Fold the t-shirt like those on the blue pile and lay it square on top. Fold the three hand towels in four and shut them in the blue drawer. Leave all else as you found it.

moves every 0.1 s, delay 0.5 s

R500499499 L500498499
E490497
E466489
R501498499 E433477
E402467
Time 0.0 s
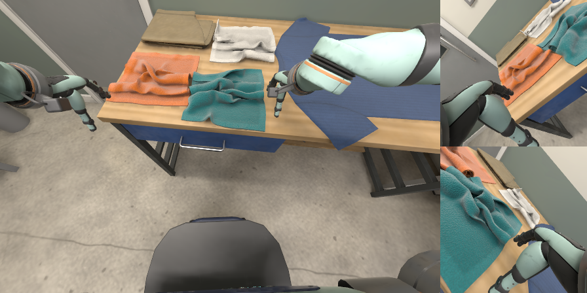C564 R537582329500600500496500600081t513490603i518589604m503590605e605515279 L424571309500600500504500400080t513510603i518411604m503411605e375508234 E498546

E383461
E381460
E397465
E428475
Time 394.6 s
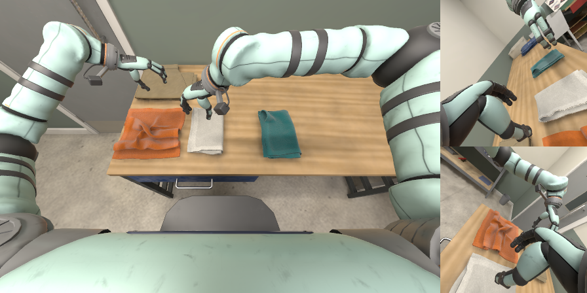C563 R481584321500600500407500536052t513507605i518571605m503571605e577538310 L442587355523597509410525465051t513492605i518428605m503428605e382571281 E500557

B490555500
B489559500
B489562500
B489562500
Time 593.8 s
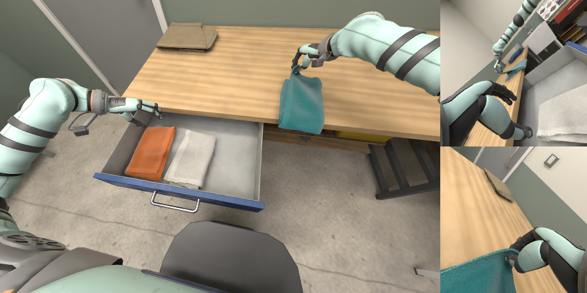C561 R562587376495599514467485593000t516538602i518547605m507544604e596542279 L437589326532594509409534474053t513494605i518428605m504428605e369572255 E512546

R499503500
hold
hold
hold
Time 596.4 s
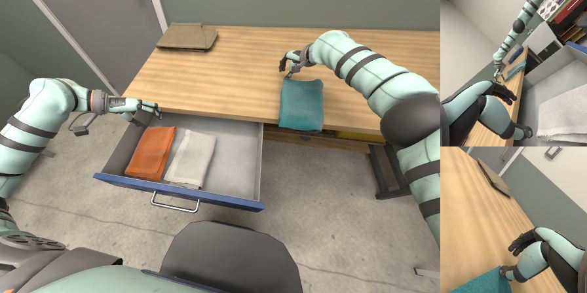C561 R557598390494598519473480594030t512518604i518560605m503561605e577551287 L437589326533594509409534474053t513494605i518428605m504428605e369572254 E512546

R504478482502505501500t500498500i500502500m500502500
R503482480502505501500
R503485478502504501500t500498500m500502500
R503488477502504500500i500501500m500501500
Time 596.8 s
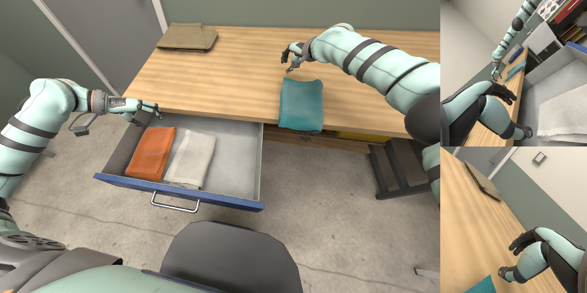C561 R558590391494596528479472593034t513516604i518563605m503563605e584546285 L437590326533594509409534475053t513494605i518428605m504428605e369572254 E512546

R503490476502505500500t500498500i500502500m500502500
R502493475502505501500m500501500e515494488
R502495474502505501500t500498500i500502500m500502500e515495487
R502496474501505501500m500501500
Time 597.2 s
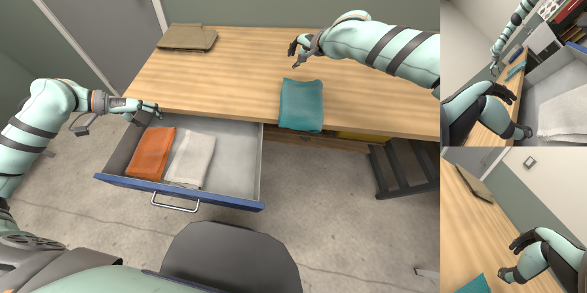C561 R559581384495595532486468594038t513514604i518565605m503565605e594537280 L437590326533594509409534475053t513494605i518428605m504428605e369572255 E512546

R502498474501504501500t500498500i500502500m500502500
R502499473502504500500m500501500
R501498473502505500500t500498500i500502500m500502500
R501499474502505500500
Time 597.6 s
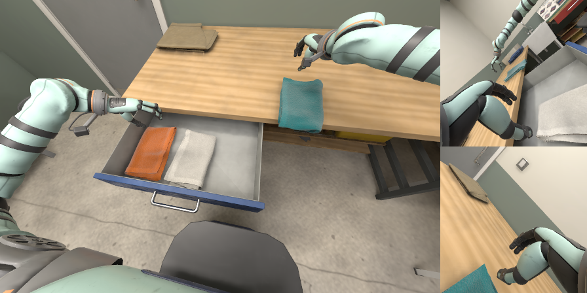C561 R560576374497593536492464593041t513513604i518566605m503567605e603533274 L437590326533594509409534475053t513494605i518428605m504428605e369572255 E512546

R500500475502504500500t500498500i500502500m500502500
R500501476502505500500
R501501476502505500500t500498500m500502500
R500502476502504499500e505499493
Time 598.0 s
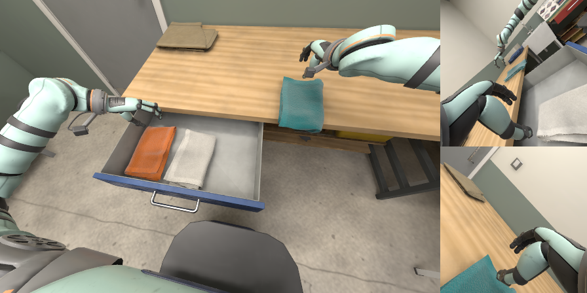C561 R561575363499592539499461592045t512511604i518568605m503568605e609533267 L437589326533594509409534474053t513494605i518428605m504428605e369572255 E512546

R500502476502505499500t500498500i500501500
R500501478502505500500
R500501481501504500500i500502500m500501500
R500501483501503500500
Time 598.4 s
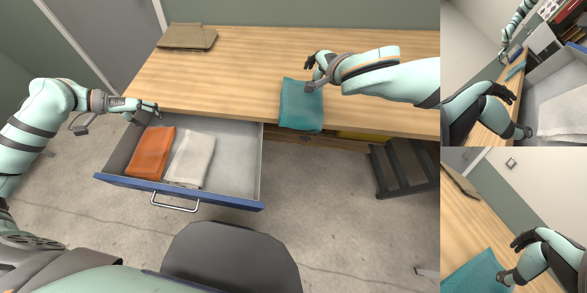C561 R561576352503590543506457590048t512509604i518570605m503570605e614534262 L437589326533594509409534475053t513494605i518428605m504428605e369572255 E512546

R500501485501503500500t500499500
R501500488
R500500491501502500500
R500500494
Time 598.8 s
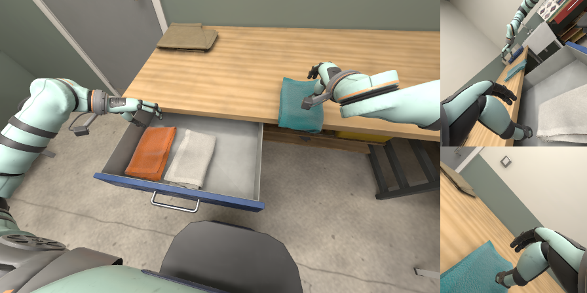C561 R561577342506589546512454588051t512507604i518571605m503571605e616534259 L437590326533594509409534475053t513494605i518428605m504428605e369572255 E512546

hold
hold
B499500500
B490500500
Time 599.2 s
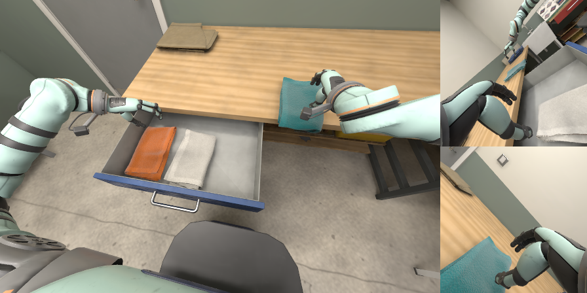C561 R561578336508588547516453587053t512507604i518572605m503572605e617535257 L437590326533594509409534475053t513494605i518428605m504428605e369572255 E512546

B475500500
B462500500
B456500500
B458500500
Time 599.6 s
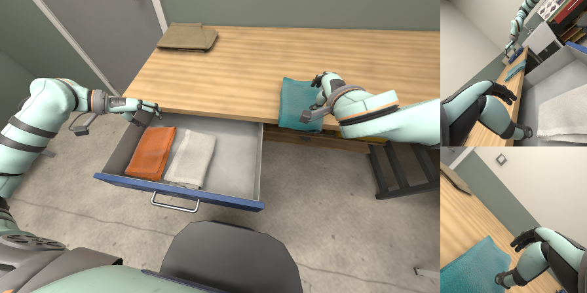C561 R561578335509588547517452586053t512507604i518572605m503572605e618535257 L437590326533594509409534474053t513494605i518428605m504428605e369572255 E512546

B469500500
B486500500
hold
hold
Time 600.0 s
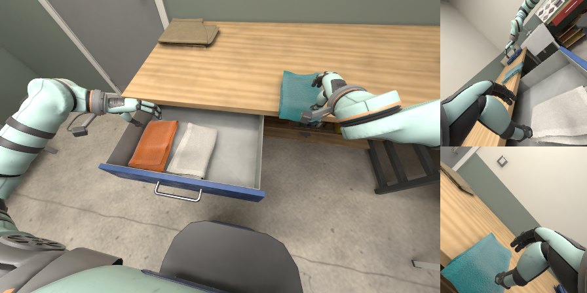C561 R561578334509588547517452586053t512507604i518572605m503572605e618535258 L436589325532594509409534474053t513494605i518428605m504428605e369572255 E512546

hold
hold
hold
hold
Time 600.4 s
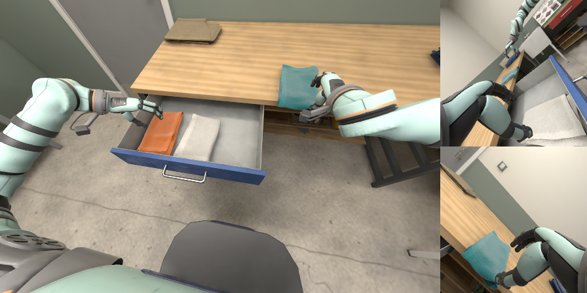C561 R562578336509587548517452586053t512507604i518572605m503572605e618536260 L437590327533594510409534475053t513494605i518428605m504428605e370573258 E512546

hold
hold
hold
R500501497502500500500
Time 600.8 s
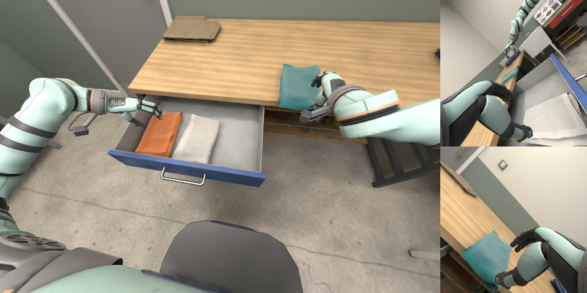C561 R561578335509588547517452586053t512507604i518572605m503572605e618535257 L437589326533594509409534475053t513494605i518428605m504428605e369572255 E512546

R500505496504500499500m500501500
R500509496505500499500
R500512496507500499500
R500514496508500498500
